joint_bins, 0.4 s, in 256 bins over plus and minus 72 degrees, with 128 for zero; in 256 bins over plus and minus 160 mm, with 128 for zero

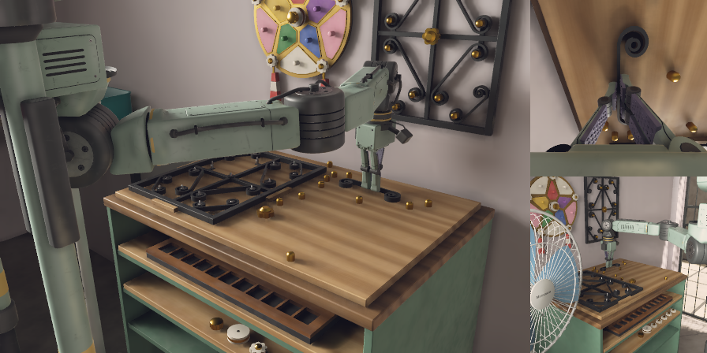R joints 46 93 -90 65 92 -91 -67, 854 -147 34, 0 0 -100, -100 6 0, 4. Torso joints 618. Base. Camera -136 -697 477, 70 62 -36, 66 -75 -2

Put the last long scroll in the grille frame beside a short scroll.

128 132 129 128 131 126 131 0 128 128 128 128
